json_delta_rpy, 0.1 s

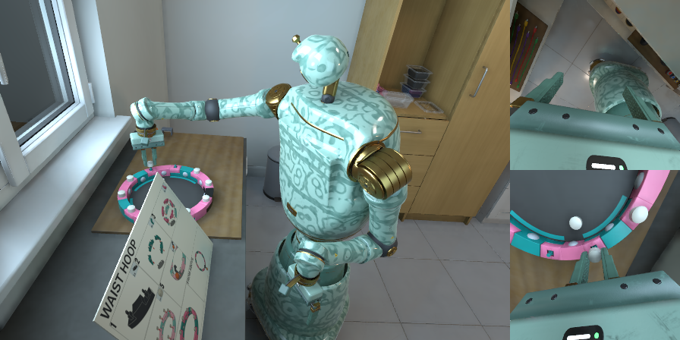R 542 -413 863, 0 1 -100, 100 -1 0, 23. L 254 237 690, 0 0 -100, 0 -100 0, 110. Base. Camera 697 665 1533, -42 -73 -54, -89 45 8

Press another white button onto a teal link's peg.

{"right": {"position": {"x": 0.1, "y": 0.7, "z": -1.7}, "grip": 0.12}}
